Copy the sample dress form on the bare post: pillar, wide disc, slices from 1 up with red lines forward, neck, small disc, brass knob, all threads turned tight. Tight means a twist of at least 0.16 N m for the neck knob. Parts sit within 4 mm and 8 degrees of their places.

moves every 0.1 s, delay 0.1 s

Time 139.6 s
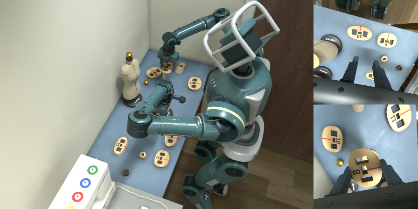C551 R515850596499600500589501455062e585784622 L508837499500600500465500406032e483758432

R494452474500498500500
R495452474
R495453474499498499500
R495454474499498499500
R496454472500498500500e477481493
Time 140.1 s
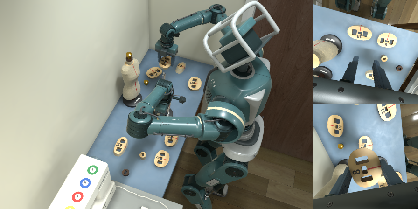C551 R512825582499600500591501458062e577777621 L508837499500600500465500406032e483758432

R497455470500498500500e477479491
R497457468500498500500
R497462463
R498471458500498500500e472476483
R498483458e475475482
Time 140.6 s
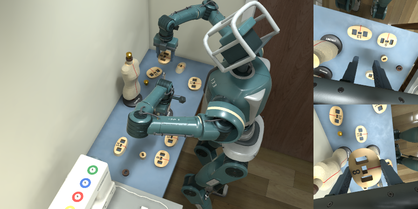C551 R510803566499600500592501462062e564767615 L508837499500600500465500406032e483758432

R498495462
R498505468
R499509475499499500500
R499511483
R500512492
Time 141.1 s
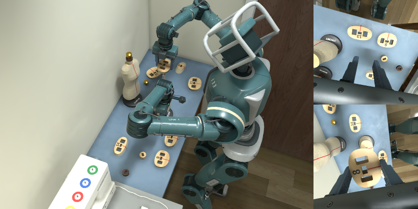C551 R509800547499600500593501463062e552761607 L508837499500600500465500406032e483758432

R500511498
hold
hold
hold
R500500500499500498500
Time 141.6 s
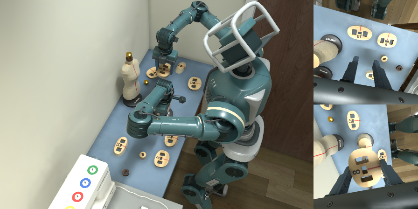C551 R509804545499600499593501464062e551763607 L508837499500600500465500406032e483758432

R500499501498500496500
R500499501498500495500
R500499500499500495500
R500501500
R500503500
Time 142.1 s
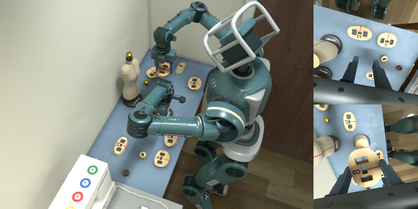C551 R509804545506600497593493464062e550763606 L508837499500600500465500406032e483758432

R500508500
R501511500
R501513500
R500513500498500500500
R499515500494500502500
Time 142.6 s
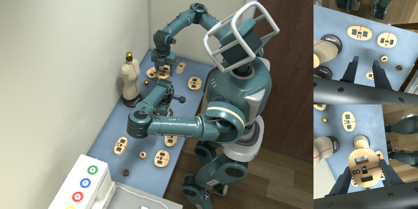C551 R510809545506600497593493464062e550766606 L508837499500600500465500406032e483758432

R499518499488500505496
R499519498478500508508
R499519497470499511500e548531528
R499519497466499512500e555531526
R499518498466500512500
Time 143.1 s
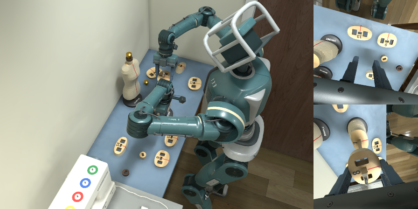C551 R509818545493592462594493467063e563777615 L508837499500600500465500406032e483758432

R499522499472500511500
R499528500480500508508
R499538501492500504500
R499547501501500500500
R499546502
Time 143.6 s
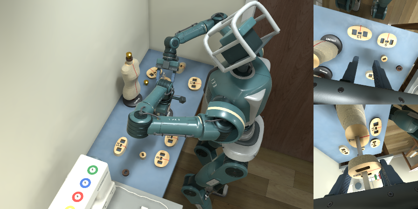C551 R509832544481572433595495468063e583790620 L508837499500600500465500406032e483758432

R500538501
R500528501
R500520501
R500511501
hold
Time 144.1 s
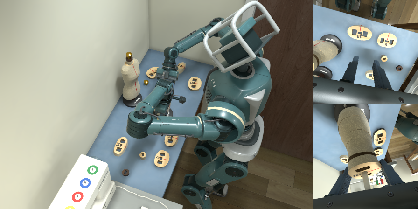C551 R509847545482573434595495468063e582796618 L508837499500600500465500406032e483758432

hold
R500500500500500500500
hold
hold
hold
R500500500500500500514
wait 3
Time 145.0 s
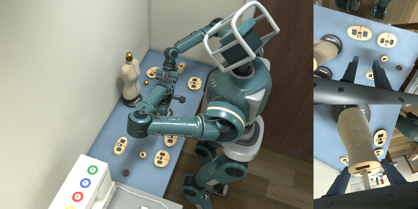C551 R508847545482573434594495468075e583797618 L508837499500600500465500406032e483758432

L500500500500500500503
R500497503501499500500 L500504497
R501493508 L500509494
R503485515 L499519487
R505478522501500499500 L498529480
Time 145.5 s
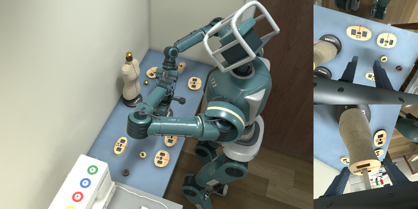C551 R509846546482574435595495468077e583796619 L508839498500600500465500406035e483759431

R501473530507501498500 L498538474
R497472536513501497500 L498543471
R494476539516501496500 L497544470500498500500
R494483539517501495500 L497544470500496500500e505522480
R493488540518501495500 L498541472500496500500e506522481
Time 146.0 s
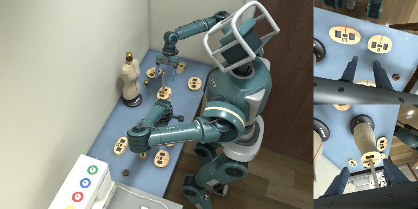C551 R509833562484583447594496467077e586787621 L506858485500600500466500406035e484770422

R493493541518501496500 L498537474500497501500e509528476
R494499540517501496500 L498528480500498501500e509525479
R495503537515501496500 L499518487e505512488
R495505529511500497500 L499509494e502504496
R497506519506500499500
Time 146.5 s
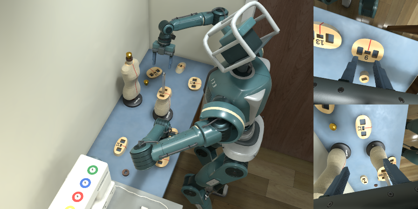C551 R506830582491596474593499464077e582782621 L505875473500600500471500404035e487781412

R499504509503500500500
hold
hold
hold
hold
L500508500
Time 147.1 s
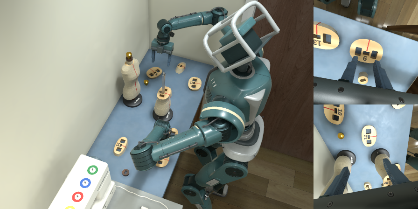C551 R505832587492598480593500464077e581782621 L505876473500600500471500404035e487781412

L500517500500499500500
L501524499e503520502
L500525499e505523499
L500524499e504519500
L500520500e502513503
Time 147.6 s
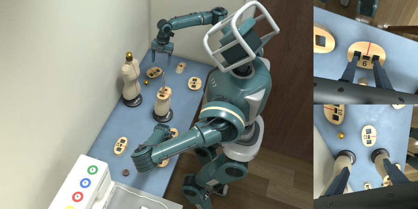C551 R505832587492598480593500464077e581782621 L505884472500600500471500404035e488788412

L500515500
L500510500
hold
hold
hold
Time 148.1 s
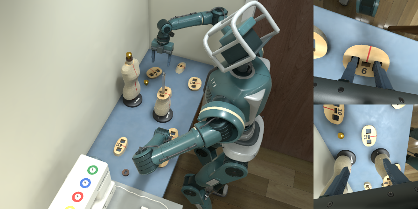C551 R505832587492598480593500464077e581782621 L505891472500600500471500404035e489793414

L500500500500500500464
hold
hold
hold
L500497500
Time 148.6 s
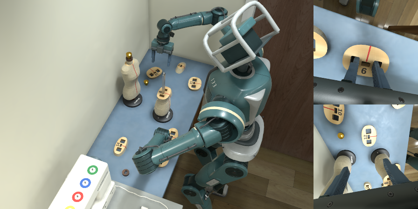C551 R505832587492598480593500464077e581782621 L505891472500600500471500404029e489793414

L500491500
L500480502
L500468507
L500459514
L500455521
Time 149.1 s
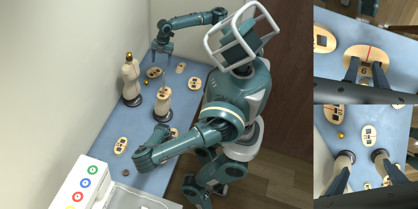C551 R505832587492598480593500464077e581782621 L505881474500600500471500404028e488789413

L500453526
L500452528
L500452528500501499500
L500453528500502500500e493475523
Re499497500 L500453528500502500500e494472523
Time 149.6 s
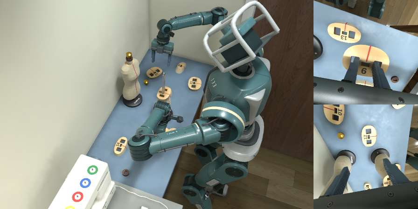C551 R505832587492598480593500464077e581782621 L505856488500600500471500404028e484778420

L500453528500502500500
L500453528500502500500
L500452528500503500500
L500453528500503500500
L499453529
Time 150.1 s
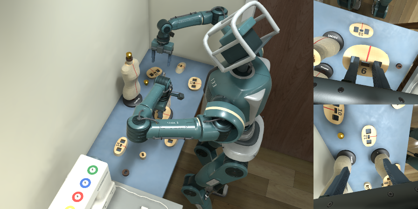C551 R505832587492598480593500464077e581781621 L506831503500600500467500406028e482764432

L500454530500501500500
L500455530
L501456532e507476529
L501458535e509477531
L502463540e511480536
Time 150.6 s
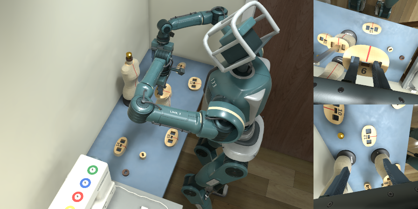C551 R505832587492598480593500464077e581781621 L506808518500600500465499406028e484752445

L503471544
L504483543
L504496540
L503506533
L503511525
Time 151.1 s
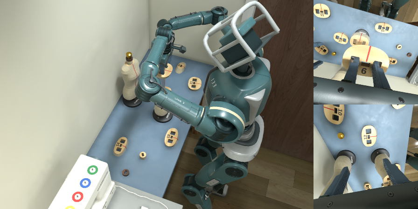C551 R505832587492598480593500464077e581781621 L508798540500600499465499406028e491746465

L502513516
L501514508
L500511502
hold
hold
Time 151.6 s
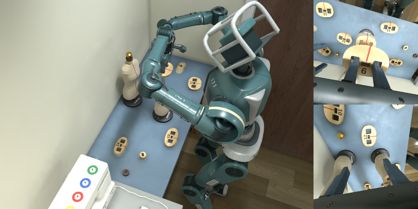C551 R505832587492598480593500464077e581781621 L508804546499600500465500406028e493750473

hold
L500502500500500500508
L500504500
L500508500
L500511500
L500513500
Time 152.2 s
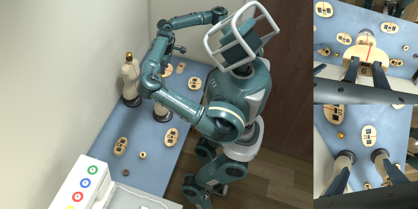C551 R505832587492598480593500464077e581781621 L508805546499600500465500406029e492751473

L500513500
L500515500502500504500
L499518500504500510500
L499519501507500519500
L498518501510500527500
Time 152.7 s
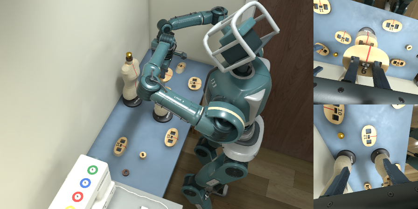C551 R505832587492598480593500464077e581781621 L508813545493600502465500406029e492753472

L497519501511500531508
L497519501511500530500
L498520501510500528500
L498521501509500524500
L499530500505500512500
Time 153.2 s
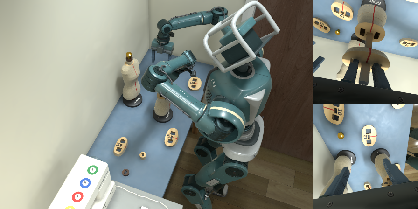C551 R505832587492598480593500464077e581781621 L507823546446582520465499406030e498746479

L501539500500500500500
L501540500498499495500e495528506
L501532500e492533502
L501522500e493528500
L501515500e496521500
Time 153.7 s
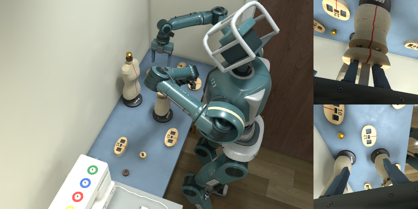C551 R505832587492598480593500464077e581781621 L507839546439576522465499406029e499758486

L501508500
hold
hold
L500500500500500500500
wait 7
L500500500500500500510
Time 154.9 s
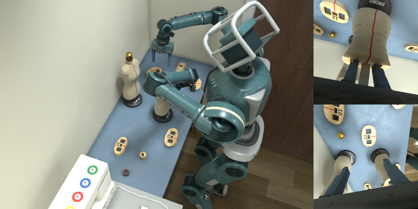C551 R505832587492598480593500464077e581781621 L507843546439576522465500406029e498763486

L500500500500500500506
hold
hold
R500501501500499500461 L501499500
R499505504500497499500 L504496498
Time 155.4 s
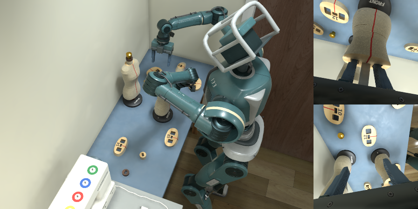C551 R505832587492598480593500464076e581781621 L507843546439576522465500406035e498763486

R498511509501494499500 L509490496
R496521517503488499500 L515482493
R495529524504482500500 L519476487
R494536530505475499500 L513477474500500499500
R493540534506470500500 L503482461499500496500
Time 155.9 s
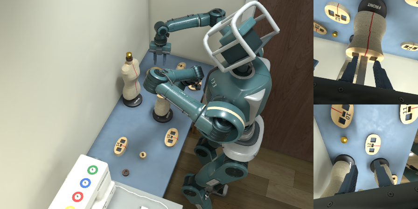C551 R504842595497598482599500484038e579783620 L514835542440576522465500406035e498758485

R493541534506468500500 L496486450495500487500
R493540535507467501500 L494487444491500477500
R492541535507467502500 L494488443488500470500
R492541535506469503500 L495489445488500469500
R493538533505473503500e489510492 L495490450490500471500
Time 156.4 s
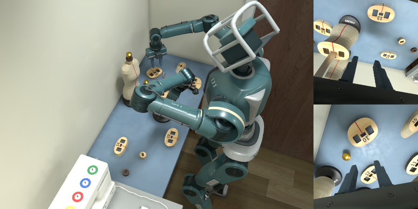C551 R500863614503600494591499541038e572790617 L512828515469594511465500406035e486752457

R494531528504478503500 L496492457492500476500
R494522520503485503500 L497494468494500483500
R497514512502492502500 L498496480496500490500
R499506506501497501500
hold
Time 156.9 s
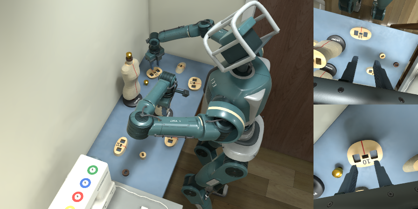C551 R498876625501600500576500565038e567795613 L510824498500600501465501406035e484755429

L500501500
hold
hold
R499501500
R498508500500500501500
R498515501
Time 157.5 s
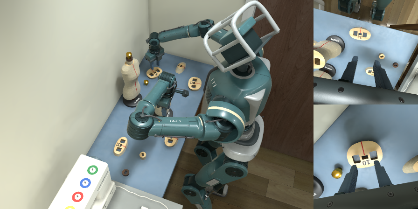C551 R498876625500600500576500565038e567795613 L510824498500600500465500406035e484755429

R499521501500501501500
R499524501
R499523500
R500519500
R500513500
